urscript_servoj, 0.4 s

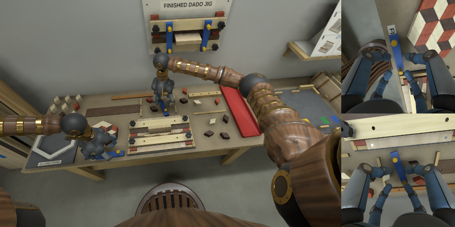R joints 27 68 -89 93 68 -92 26, 686 -36 83, 1 0 -100, 77 63 1, 59, tips 0 -39 178, 39 0 179, 0 39 179, -39 0 178. L joints 68 96 -128 141 62 -63 -68, 399 304 59, 0 0 -100, 83 56 0, 59, tips 0 39 179, 40 0 179, 0 -40 179, -39 0 178. Torso joints 444. Base. Camera 107 -6 786, 55 -7 -83, -13 -99 0
servoj([0.4798, 1.1927, -1.5509, 1.6232, 1.1820, -1.6012, 0.4465]) # right
rq_move(179) # right
set_thumb([0.000, -0.039, 0.178]) # right
set_index([0.039, 0.000, 0.179]) # right
set_middle([0.000, 0.039, 0.179]) # right
set_ring([-0.039, 0.000, 0.178]) # right
servoj([1.1815, 1.6704, -2.2254, 2.4531, 1.0869, -1.0916, -1.1819]) # left
rq_move(178) # left
set_thumb([0.000, 0.039, 0.179]) # left
set_index([0.040, 0.000, 0.179]) # left
set_middle([0.000, -0.040, 0.179]) # left
set_ring([-0.039, 0.000, 0.178]) # left
set_torso([0.444])
set_base([0.000, 0.000, 0.0000])

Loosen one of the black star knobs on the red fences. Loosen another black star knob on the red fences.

servoj([0.6536, 1.0791, -1.5532, 1.9095, 1.1048, -1.7408, 1.1552]) # right
rq_move(178) # right
set_index([0.040, 0.000, 0.179]) # right
set_middle([0.001, 0.039, 0.178]) # right
set_ring([-0.039, -0.001, 0.178]) # right
servoj([1.0335, 1.7900, -2.2037, 2.4692, 1.1879, -1.0117, -1.6659]) # left
set_index([0.039, 0.000, 0.178]) # left
set_middle([0.000, -0.039, 0.179]) # left
set_ring([-0.040, 0.000, 0.179]) # left
set_torso([0.443])
set_base([0.000, 0.000, -0.0002])
